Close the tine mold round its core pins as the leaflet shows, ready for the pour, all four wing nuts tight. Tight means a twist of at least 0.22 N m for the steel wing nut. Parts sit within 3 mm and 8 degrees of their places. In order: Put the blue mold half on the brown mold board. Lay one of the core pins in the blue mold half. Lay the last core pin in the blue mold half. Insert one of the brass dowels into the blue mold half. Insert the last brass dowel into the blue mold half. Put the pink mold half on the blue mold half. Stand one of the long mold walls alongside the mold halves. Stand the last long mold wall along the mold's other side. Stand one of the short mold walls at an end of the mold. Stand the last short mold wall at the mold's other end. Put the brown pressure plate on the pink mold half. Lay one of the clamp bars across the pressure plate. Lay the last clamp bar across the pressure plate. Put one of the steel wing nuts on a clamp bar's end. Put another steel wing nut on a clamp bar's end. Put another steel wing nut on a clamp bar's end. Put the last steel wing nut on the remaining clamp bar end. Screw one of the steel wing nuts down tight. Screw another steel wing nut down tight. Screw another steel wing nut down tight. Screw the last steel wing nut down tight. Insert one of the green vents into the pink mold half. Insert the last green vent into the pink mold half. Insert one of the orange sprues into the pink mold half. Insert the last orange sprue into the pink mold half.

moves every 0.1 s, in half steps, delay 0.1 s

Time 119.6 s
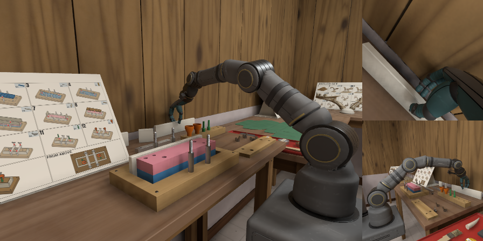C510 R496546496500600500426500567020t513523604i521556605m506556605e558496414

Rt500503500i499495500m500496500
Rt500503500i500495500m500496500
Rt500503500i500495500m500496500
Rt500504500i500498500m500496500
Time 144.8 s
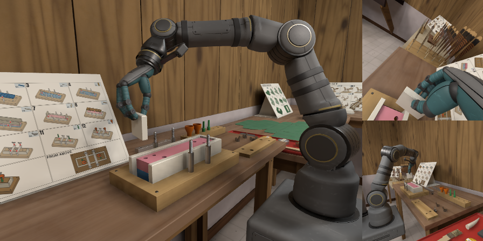C510 R479518364514598483420502440008t513528604i520548605m505548605e569477390

R503548490494474497500e473522531
R502530498496484500500
hold
hold
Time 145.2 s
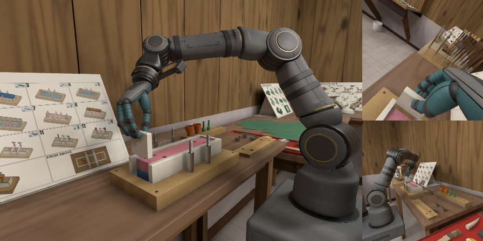C510 R480526361519597483432500427008t513528604i520548605m505548605e565481395

hold
R498502502500502500500
R496506504500504500500
R498516504
R500524502
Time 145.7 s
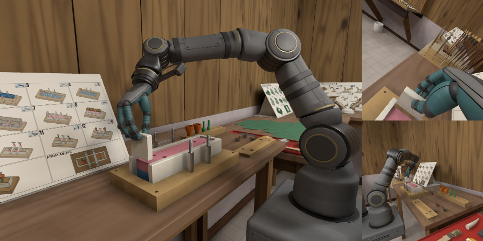C510 R480527361519597483432500427008t513528604i520548605m505548605e565481396

R502530502
R502534504
R502536504
R502534504
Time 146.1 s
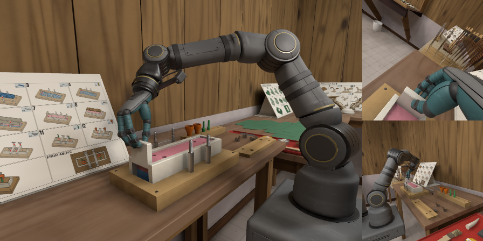C510 R480532361519597482432500427008t513528604i520548605m505548605e565481396

R502528502
R502522502
R502518502
R502514502
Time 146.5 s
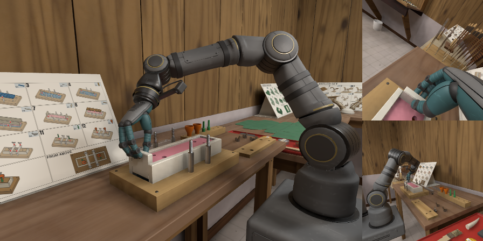C510 R480538361518597482432500427008t513528604i520548605m505548605e564482397

R502510502
hold
Rt500510497i498494498m500495498
hold
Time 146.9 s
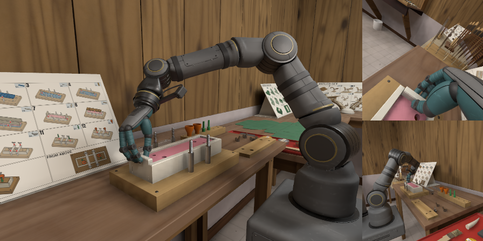C510 R480540361518597482432500427008t513528604i520548605m505549605e564482398

hold
Rt500505499i500497499m500498499
Rt501500500i501500500m499500500
Rt500499500i500501500m500501500
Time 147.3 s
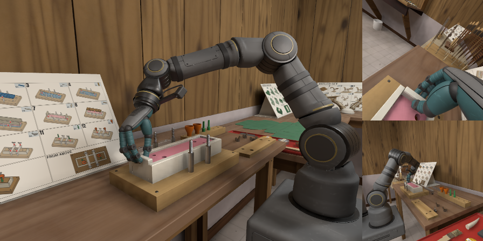C510 R480540361518597482432500427008t513528604i520548605m505549605e564482398

Rt500498500i500502500m500501500
Rt500498500i500502500m500502500
Rt500497500i500503500m500503500
Rt500494500i500507500m500508500
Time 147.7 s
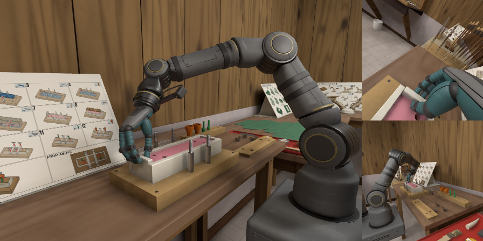C510 R480540361518597482432500427013t513526604i520551606m505551606e564482398

Rt500496500m500506500
Rt500497500
hold
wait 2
R500492502
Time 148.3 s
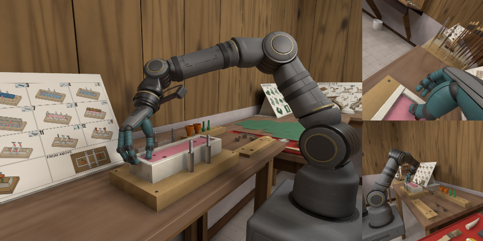C510 R480540361518597482432500427024t513521604i520558606m505558606e564482398

R500478502
R500466502
R500460500
R500466500
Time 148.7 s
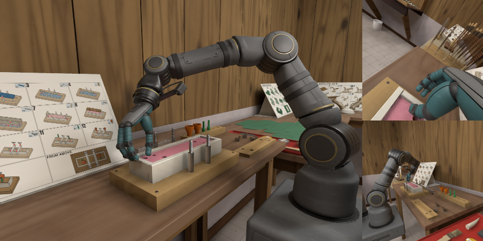C510 R480537361518597482431500427024t513521604i520558606m505558606e564482397

hold
R502492502
hold
hold
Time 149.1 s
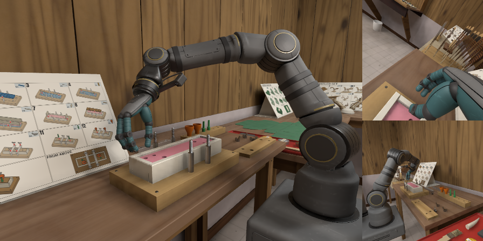C510 R480533361518597482432500427024t513521604i520558606m505558606e565481396

hold
B496500500
B483500500
B467500500
B455500500
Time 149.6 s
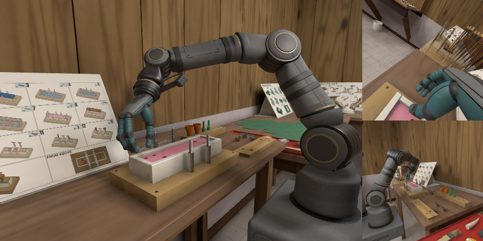C510 R481533360519597482432500427024t513521604i520558606m505558606e567481395

B452500499
B457500499
B471500500
hold
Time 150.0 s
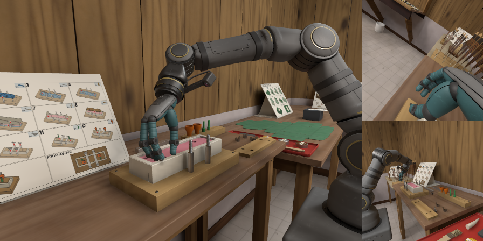C510 R496533347518597482431500427024t513521604i520558606m505558606e581481382

hold
hold
hold
hold
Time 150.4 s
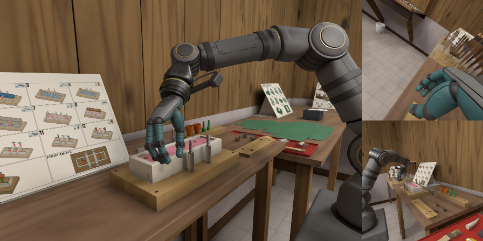C510 R497533345519597482431500427024t513521604i520558606m505558606e583481380

hold
R511484515502506500500i500501500m500501500
R523468533504514498500t500494501i500507500m500507500
R544458561508528499500t500488501i500512500m500512500
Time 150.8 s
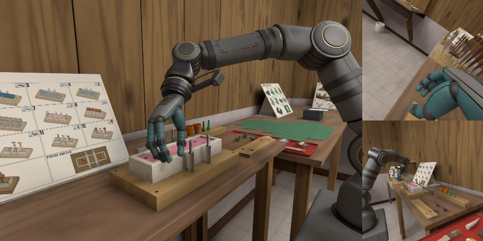C510 R498532346518597483430500428025t513521604i520558606m505558606e583481380

R563462587510538499500t500484500i500516500m500516500
R579472607512546497500t500482500i500517500m500517500
R588482618514550497500t500487499
R594492620514552497500
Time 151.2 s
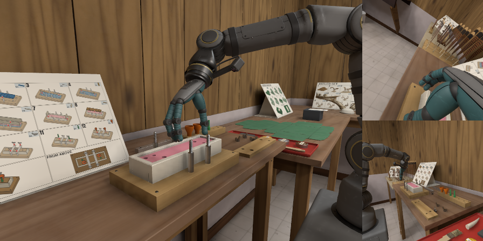C510 R509526361515598485416504446063t512502605i520578606m505577606e597474369

R596498620514552497500
R598504619512552497500
R600508619512552499500
R603514617512554499500
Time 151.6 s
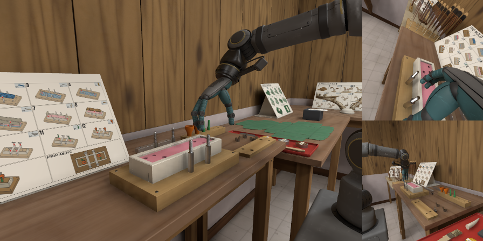C510 R525526382511599488403508476070t512498604i520581606m505581606e604473347

R603516617512554499500
R601520617512554499500e495508473
R601520617512554501500e489504485
R601522617510554501500e488502499
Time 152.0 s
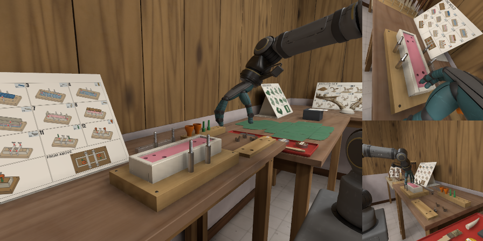C510 R543529402507599492401508509070t512498604i520581606m505581606e605475340

R601524617510554501500e491498513
R599532617510554501500e491494527
R593542614510552503500e494490538
R580562599508550503500
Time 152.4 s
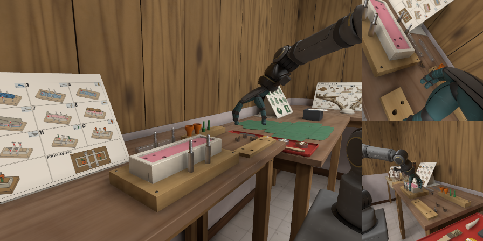C510 R560533422503600496409505541070t512498604i520581606m505581606e603475341

R562578579508546503500
R539580548506540503500
R520570524504530502500
R507546509504518500500
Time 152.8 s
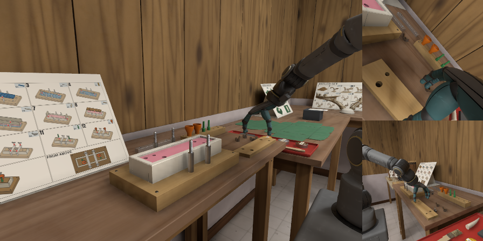C510 R570546435500600499423501563070t512498604i520581606m505581606e603473348

hold
hold
R500500500500500500500
hold
hold
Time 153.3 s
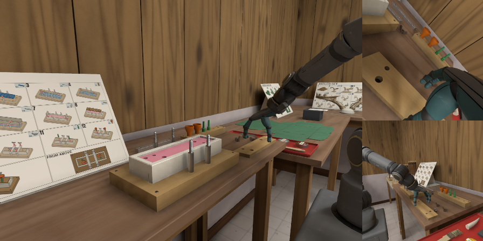C510 R570550435500600500426500567070t512498604i520581606m505581606e603473349

R500500502
hold
R500508502
R500520502
R500530502
R500534502
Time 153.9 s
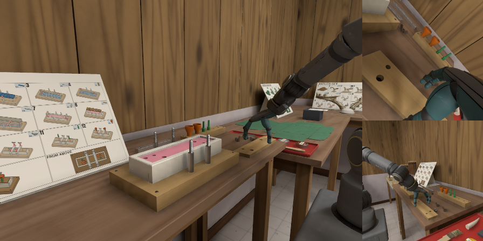C510 R570552435500600500426500567070t512498604i520581606m505581606e604473349

R500528500
R500518500
hold
hold
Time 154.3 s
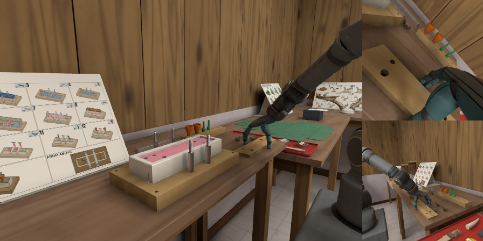C510 R570556435500600500426500567070t512498604i520581606m505581606e604472352

hold
hold
hold
R498500502
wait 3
Rt500504500i500499499m500498499
Rt500506500i500496499m500496499
Rt500506500i500496500m500495500
Rt500506500i500494500m500495500
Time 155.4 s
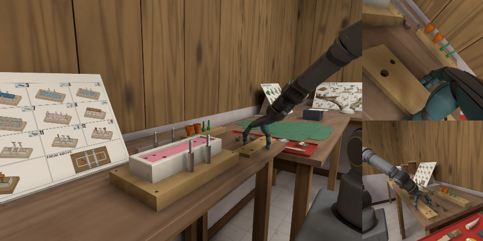C510 R570556435500600500426500567065t513501604i520579605m505579605e604472352

Rt500506500i500493500m500495500
Rt500506500m500495500
Rt500500501i500499500m500495500
Rt500504500i500497500m500499500
Rt501512500i499494501m500497500
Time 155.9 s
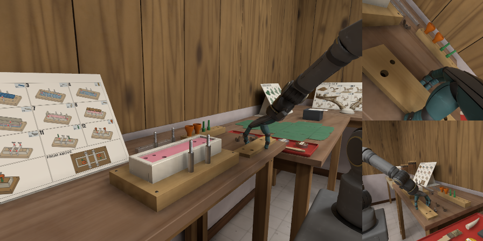C510 R570556435500600500426500567055t512505605i520573605m505572605e604472352

Rt501519498i499492500m500494499
Rt501519498i499491500m500493499
Rm500492499
R498496502t501517498
R498478502
R494456501
R475428493
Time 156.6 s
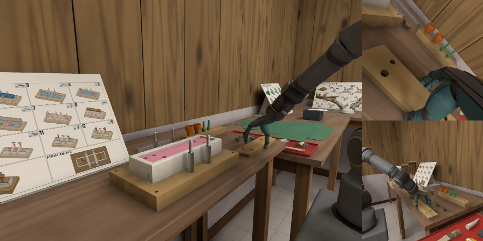C510 R570555435500600500426500567052t513508605i520572605m505573605e604472352

R450412483
R421410470e479512450
R398420459e476514455
R385436450e478514462
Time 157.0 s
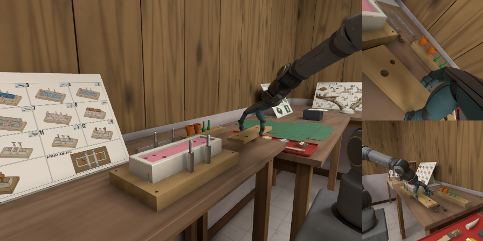C510 R563542433500600500426500567052t513508605i520572605m505573605e602474344

R379446441e481512468
R380452431e481512468
R383456426e479514468
R386460418e479516468
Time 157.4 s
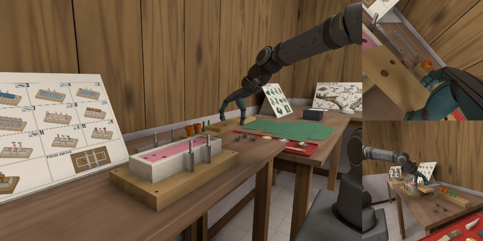C510 R542531423500600500426500567052t513508605i520572605m505573605e598476338

R388466412e477518469
R393470407e475520467
R395476403e471522467
R400486399e469526467
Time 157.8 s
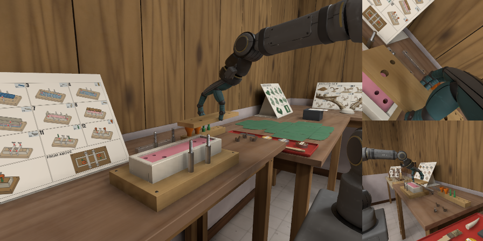C510 R523525407500600500426500568052t513508605i520572605m505573605e594479332

R406502400e469528469
R422530414e473528469
R442556434
R466568460
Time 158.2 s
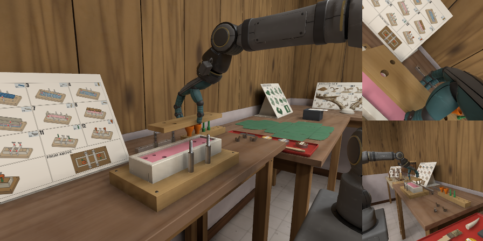C510 R506525390500600500426500568052t513508605i520572605m505573605e589484326

R484564482
R496542496
hold
R502504502
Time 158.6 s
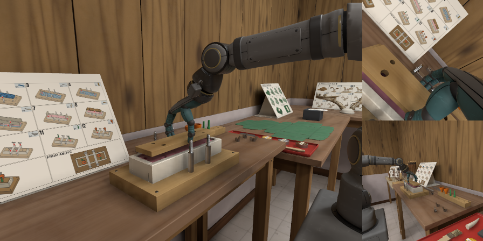C510 R501536384500600500426500567052t513508605i520572605m505573605e586487323

hold
hold
R502500502498500500500
R504502502498500502500
R504506502
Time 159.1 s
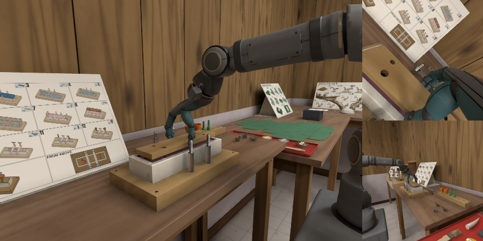C510 R501537384500600500426500567052t513508605i520572605m505573605e587486323

R502508502
R500508502
R500506502
hold
